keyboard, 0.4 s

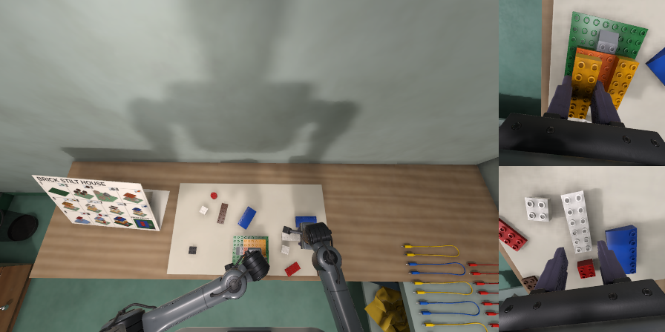R 224 894 33, 0 100 0, 3 0 100, 46. L 18 873 -56, 0 100 0, 1 0 100, 31. Base. Head 0 68. Camera 1765, 0 93 37, 100 0 0

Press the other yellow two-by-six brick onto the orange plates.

L> f3 x30
